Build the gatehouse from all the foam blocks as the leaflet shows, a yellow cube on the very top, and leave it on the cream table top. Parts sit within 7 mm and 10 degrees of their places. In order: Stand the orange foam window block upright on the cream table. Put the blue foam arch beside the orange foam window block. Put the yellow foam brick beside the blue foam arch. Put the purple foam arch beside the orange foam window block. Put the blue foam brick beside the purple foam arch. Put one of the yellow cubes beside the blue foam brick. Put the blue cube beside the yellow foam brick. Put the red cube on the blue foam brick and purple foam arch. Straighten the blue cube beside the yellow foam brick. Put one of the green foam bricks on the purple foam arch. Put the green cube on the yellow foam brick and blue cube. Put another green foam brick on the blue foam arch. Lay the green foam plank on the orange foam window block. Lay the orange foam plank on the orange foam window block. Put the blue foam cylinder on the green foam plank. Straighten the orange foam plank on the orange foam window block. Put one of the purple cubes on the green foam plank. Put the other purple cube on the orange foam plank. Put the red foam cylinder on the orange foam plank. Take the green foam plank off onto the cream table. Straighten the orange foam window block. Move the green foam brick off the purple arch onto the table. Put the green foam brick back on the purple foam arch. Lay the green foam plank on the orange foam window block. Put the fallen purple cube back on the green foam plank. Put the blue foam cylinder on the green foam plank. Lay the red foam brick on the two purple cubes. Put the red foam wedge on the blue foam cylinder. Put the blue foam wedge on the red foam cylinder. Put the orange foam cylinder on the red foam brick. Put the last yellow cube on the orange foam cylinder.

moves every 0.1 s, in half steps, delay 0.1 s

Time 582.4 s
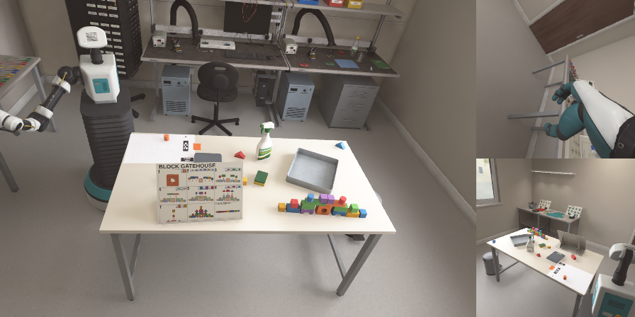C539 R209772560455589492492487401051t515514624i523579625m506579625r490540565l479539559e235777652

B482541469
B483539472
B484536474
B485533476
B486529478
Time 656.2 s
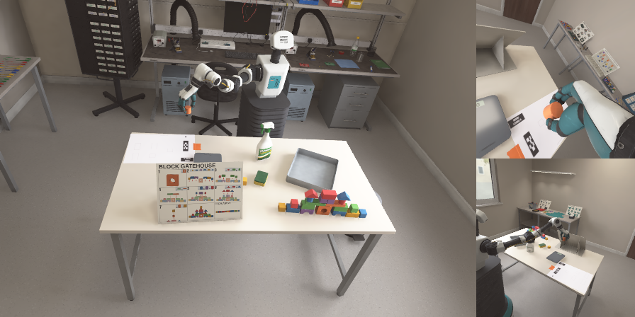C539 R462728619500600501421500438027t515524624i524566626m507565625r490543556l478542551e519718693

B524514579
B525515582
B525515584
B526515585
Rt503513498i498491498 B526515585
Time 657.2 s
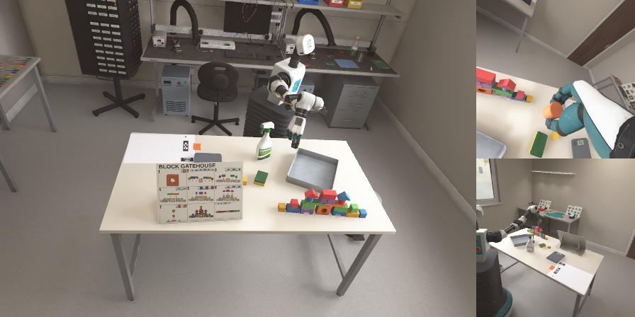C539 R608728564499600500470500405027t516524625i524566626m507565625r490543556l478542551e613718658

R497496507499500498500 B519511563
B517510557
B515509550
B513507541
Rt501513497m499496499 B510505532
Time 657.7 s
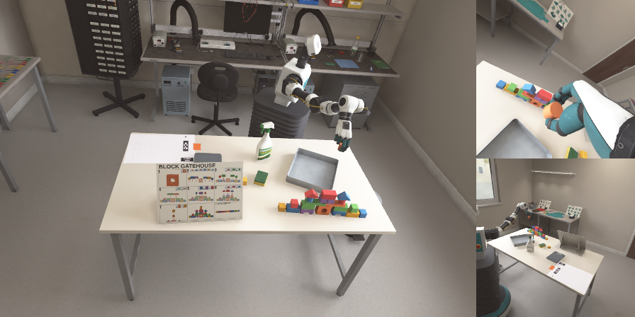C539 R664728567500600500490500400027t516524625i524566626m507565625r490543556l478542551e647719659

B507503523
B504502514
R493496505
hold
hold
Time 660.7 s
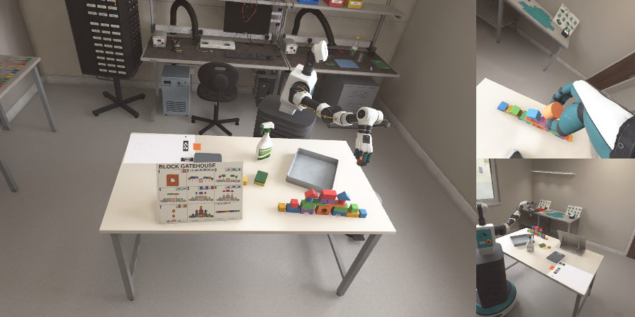C539 R670728539500600500491500400027t515524625i524566625m506565625r490543556l478542551e655719631

R463542494500498500500
R443568487500496500500
R432580480
R427588480500496500500
R427588480500496500500
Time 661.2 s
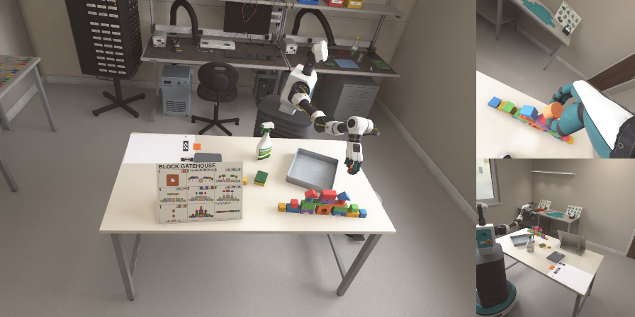C539 R658744535499600500494500400027t515524625i524566625m506565625r490543556l478542551e643737626

R430584483499496498500
R435576483499496498500
R445562488
R459546491500498500500
R477524496
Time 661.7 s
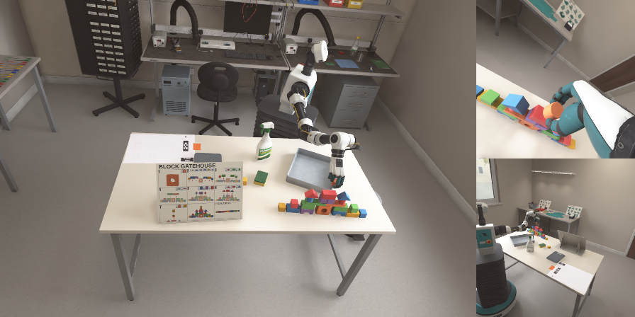C539 R644762531500600500496500400027t515524625i524566625m506565625r490543556l478542551e624750624

hold
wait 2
R498496505
hold
Rt501513497i499491498m500497499
hold
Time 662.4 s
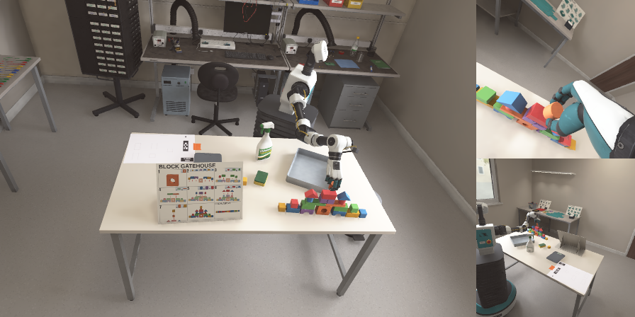C539 R643763530500600500497500400027t515524625i524566626m506565625r490543556l478542551e623750624

hold
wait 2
R500496504
hold
hold
R497510503501500497500
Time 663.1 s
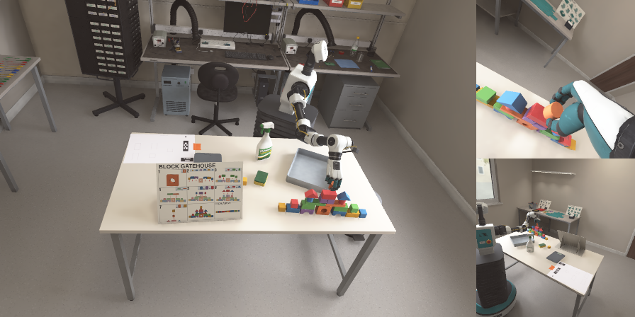C539 R643763530500600500497500400027t514524624i524566626m506565625r490543556l478542551e623750624

R494524502
R494530500
R496522502499500498500
R497516503
R498510505
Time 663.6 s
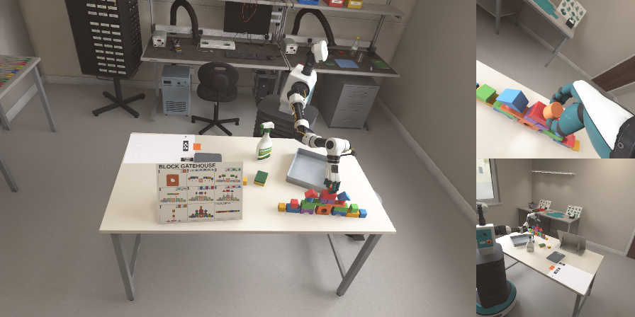C539 R642769530501600500497500400027t514524624i524566626m506565625r490543556l478542551e620753625

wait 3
Rt501506499i499495499m500498500
Rt500499500i500499500m500499500
Rt500498500i500502500m500502500
Rt500496500i500504500m500505500
Rt500491500i500513500m500513500r500499502l500499501
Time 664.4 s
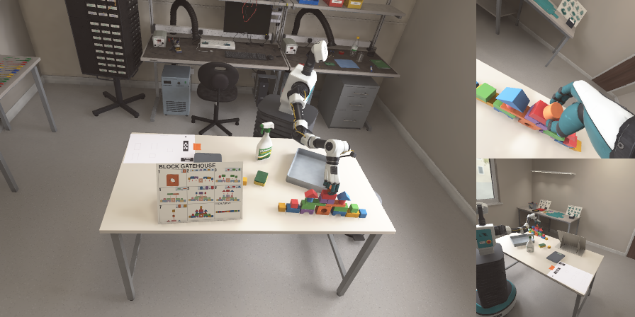C539 R642770530501600500497500400034t514520625i524569626m506569625r490543556l478542551e619753625

Rt501490500i500513500m500513500r500497503l501498505
Rt501495500i500508500m500509500r500498506l500499504
Rr500499504l501498504
Rt500501500l500499504
Rr500500502l501499504
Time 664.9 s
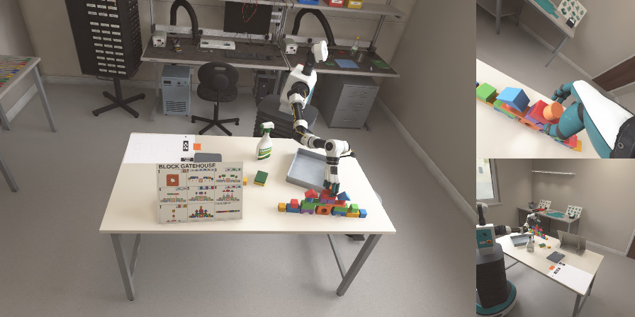C539 R642770530501600500497500400051t515514625i524580626m506580626r490540562l478539557e619753625

R498490505t500501500l500501503
R498476505r500500502l500500502
R500456506r500500502l500500501
R503438507499498498500r500500502
R513422516500492496500r500500502
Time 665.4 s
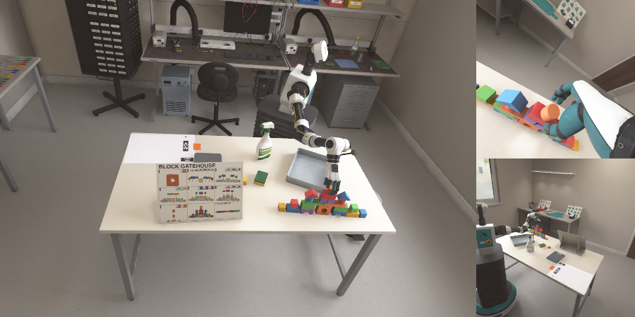C539 R642764530502600500497500400051t515514625i524580626m506580626r490540565l478539560e622750624

R526410526501488493500
R536402535501486491500
R544400540503484490500
R548404543503484490500
R550404544503482490500
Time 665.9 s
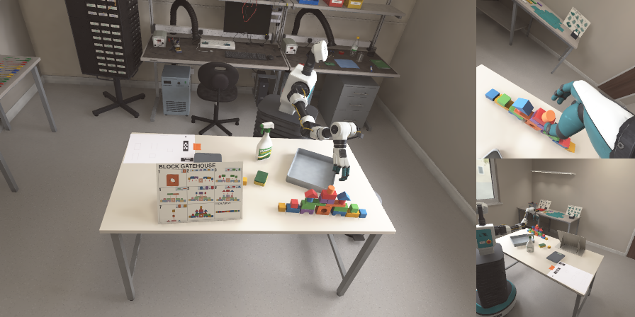C539 R653740538509600503510502400051t515514625i524580626m506580626r490540566l478539560e632740624

R548406543503484490500
R545406542503484490500
R543414541503486490500
R538426534501486491500
R525448524501490493500
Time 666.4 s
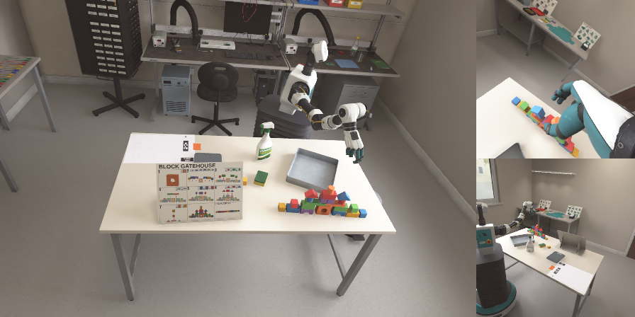C539 R663722546516599505521502402051t515514625i524580626m506580626r490540566l478539560e643726626

R512472514
hold
hold
hold
B500500499
B496498493
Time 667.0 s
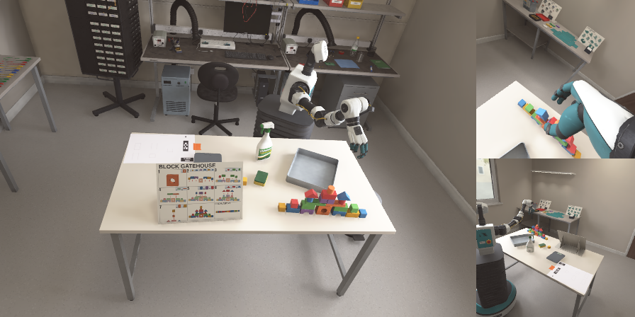C539 R664719547517598506523502403051t515514625i524580626m506580626r490540566l478539560e644723627

B488495480
B479492465
B472490452
B465488441
B459486432
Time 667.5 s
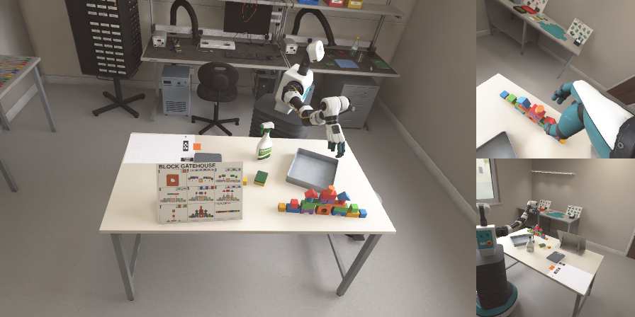C539 R617719546518598504507502400051t515514625i524580626m506580626r490540566l478539560e615723627

B456486427
B454485423
B455485423
B457486426
B461487434
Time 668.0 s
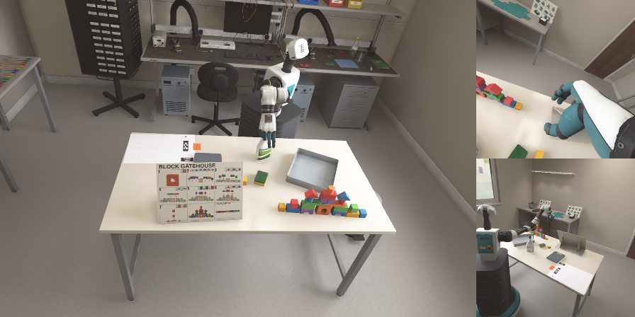C539 R545719559519598499483502402051t515514625i524580626m506580626r490540566l478539560e559723640

B466489444
B473491455
B481493468
B491496483
hold
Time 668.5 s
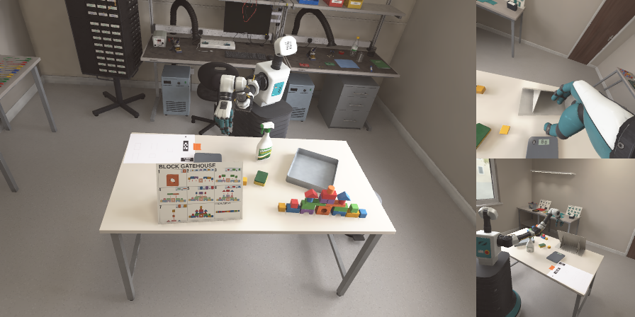C539 R505718576519598496469502405051t515514625i524580626m506580626r490540566l478539560e531723653

hold
R504498501
hold
hold
R510524507498498499500
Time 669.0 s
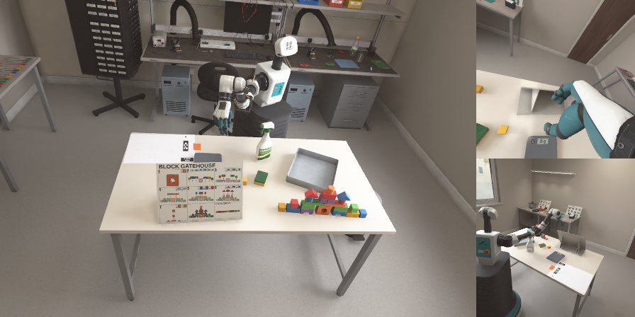C539 R506719575518598496469502405051t515514625i524580626m506580626r490540566l478539560e530723653

R525554506498494496500
R536586504499492494500
R540596507498490493500
R543606509498488493500
R546608511498488493500
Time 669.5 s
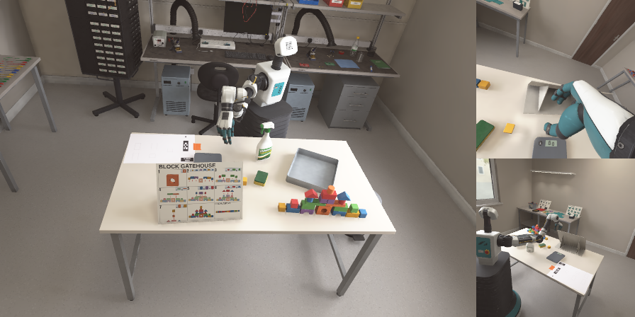C539 R514741575522598496476501403051t515514625i524580626m506580626r490540566l478539560e518746658

R547612510499488492500
R550614509499486492500
R549612508498486489500
R549612508497488490500
R549612508497488490500
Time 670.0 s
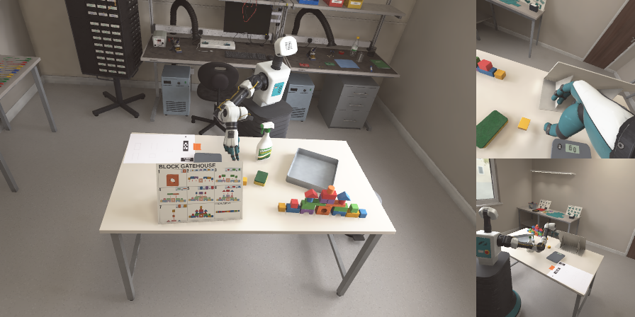C539 R525765577527596497485501401051t515514625i524580626m506580626r490540566l478539560e500757673

R549614508497488490500
R544608507499488492500
R541602508498490493500
R535582506496492495500
R528564506498494496500
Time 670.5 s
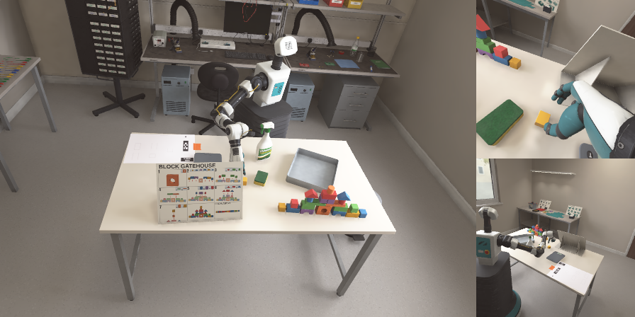C539 R536793578533594498495500400051t515514625i524580626m506580626r490540566l478539560e498767679

R515534503
hold
R500498503
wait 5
R502494501
hold
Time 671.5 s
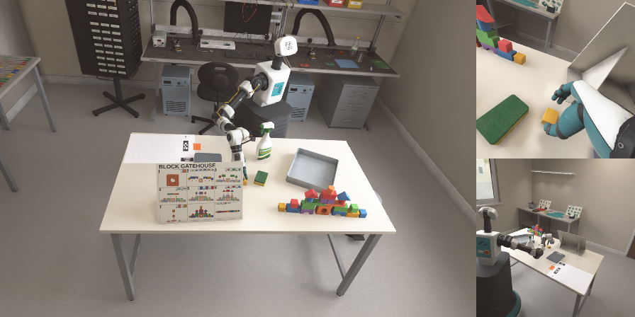C539 R537796578534594499496500400051t515514625i524580626m506580626r490540566l478539560e500770679

hold
hold
R496518502
R496542499498502499500
R496556499
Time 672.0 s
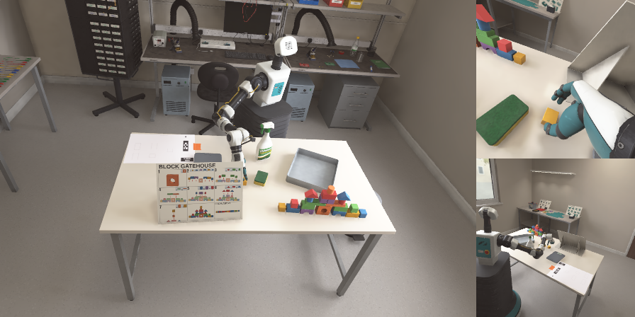C539 R537801577534594498495500400051t515514625i524580626m506580626r490540566l478539560e501771680

R497548500
R499538502500500500500
R500526503
R500514503
hold
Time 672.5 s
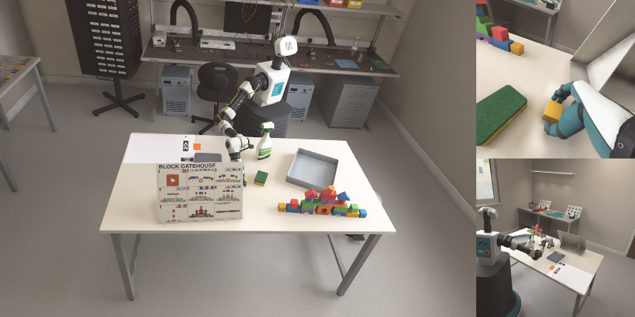C539 R537809577535594498495500400051t515514625i524580626m506580626r490540566l478539560e503776681

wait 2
Rt500505500i499494500m501495500
hold
Rt500505500i500493500m500495500
Rt500505500i500493500m500495500
Rt500505500i500493500m500495500
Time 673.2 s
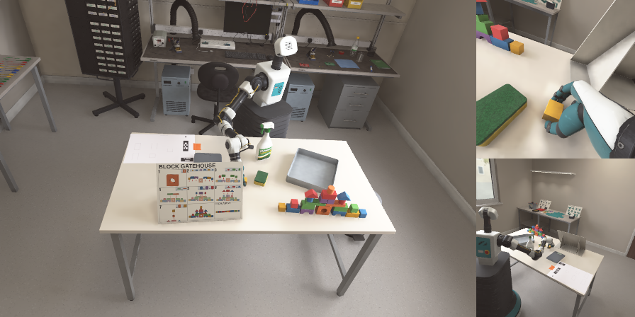C539 R536809577535594498495500400040t515519625i524573626m506574625r490540566l478539560e503776681

Rt500505500i500492500m500495500
Rt500500499i500497500m500494500
Ri500498499m500494500
Rt500504499i499495498m500499499
Rt501510499i499493499m500500499r500500499l501500499
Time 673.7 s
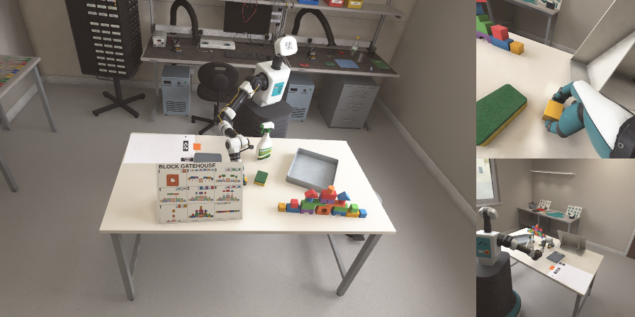C539 R536809577535594498495500400033t515519624i524567626m506567626r490540566l478539560e503776681

Rt501515498i499493499m500498499r500500497l501500497
Rt501515497i499492498m500495498
R500488503i499491497r500500497l501500497
R500472503r500500497l501500497
R502452501t502513498i499491498
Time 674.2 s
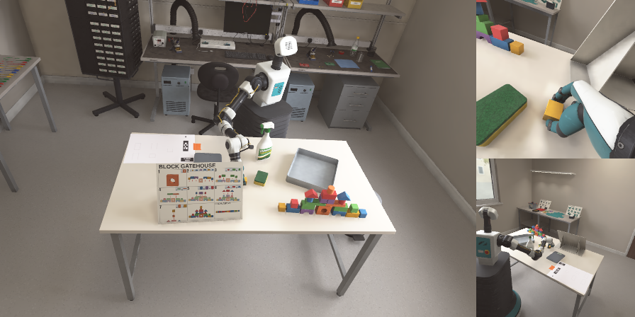C539 R536808577535594498495500400030t514522624i524566626m507568625r491540562l479539556e502775681

R502432501r500500497l500500498
R503414500500502500500r499500497l500500498
R502394494500504500500
R503386490500504500500
R503380485500504500500r500501498l500501499
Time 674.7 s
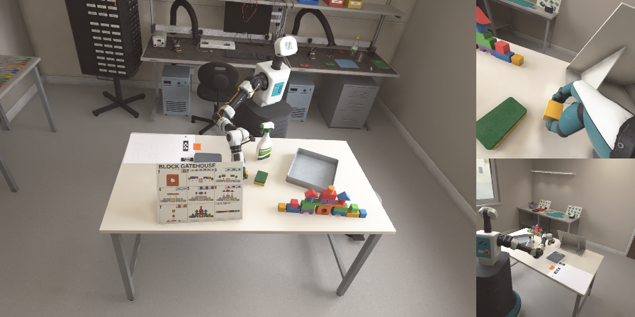C539 R537790576535594498493500400031t514522625i524566626m507568625r490540558l479539553e502768676

R505380484500504500500
R505380484500504500500
R503380485500504500500t503514497r500502499l500501499
R503380485499504502500
R503380485499504502500
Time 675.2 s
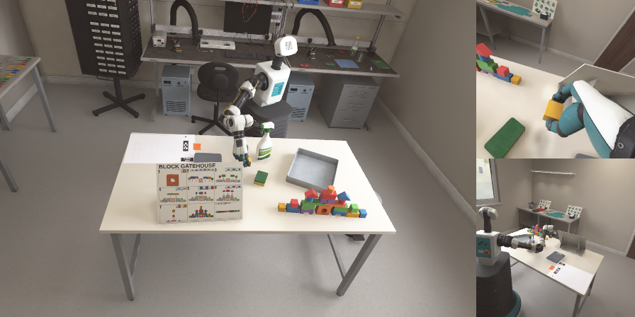C539 R537760571535594496490500401031t515522625i524566626m507568625r490542556l478541551e516761664

R503380485499504502500
R503380485502506501500
R503380485
R503380485500504500500
R503380485499504502500
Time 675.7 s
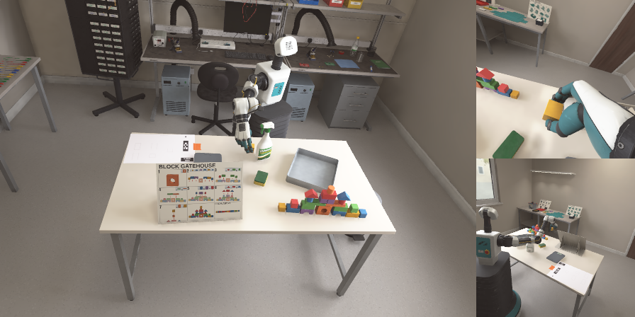C539 R538733566534594496486501401030t515522625i524566626m507568625r490542556l478541551e536739652

R504390488499506502500
R504404491
R502434494
R501464498
hold
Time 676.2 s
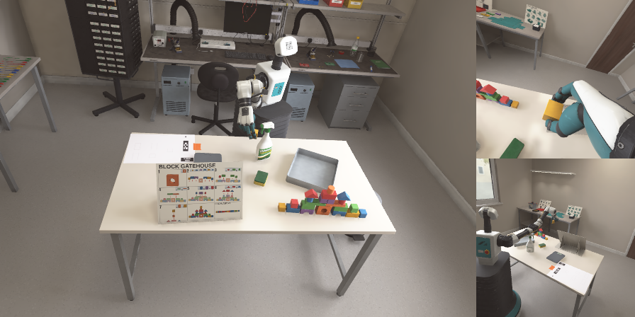C539 R538714563534594495484501401030t515522625i524566626m507568625r490542556l478541551e545714653

R500496503497502500500
hold
hold
hold
hold
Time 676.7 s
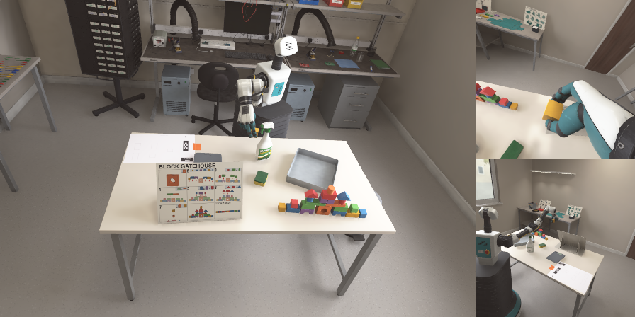C539 R538714563534594494483500401030t515522625i524566626m507568625r490542556l478541551e545715652

hold
R501498506
R500500507
hold
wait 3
B505503504
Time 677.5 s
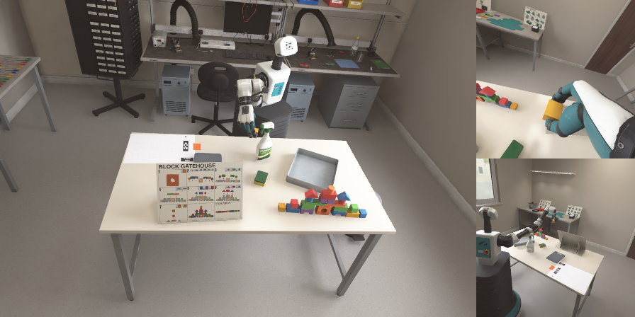C539 R538714563534594494483500401030t515522625i524566626m507568625r490542556l478541551e545716652

B513508512
B522514521
B529520529
B536525536
B541528540
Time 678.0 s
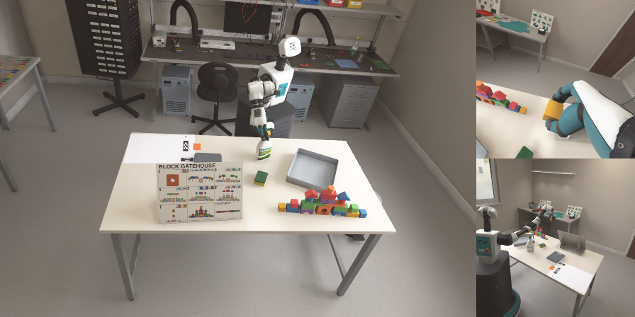C539 R568714555534594497491500400030t515522625i524566626m507568625r490542556l478541551e568716644

Rt501514497m499496499r499501499l500501500 B543529543
B543529543
R494494506500500500500 B541528541
B537525537
B531521532
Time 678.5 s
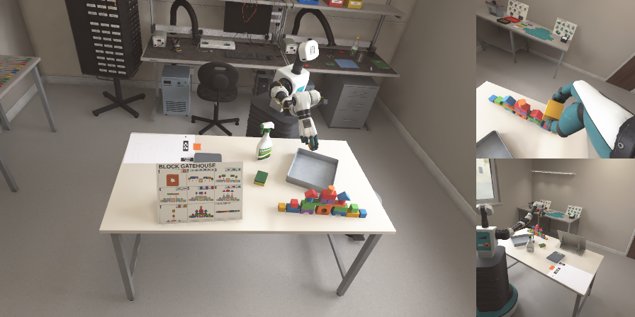C539 R619714546534594502505500400031t515522625i524566626m506568625r489543556l478542551e610715634

R494496508 B524516524
B515510515
hold
hold
hold
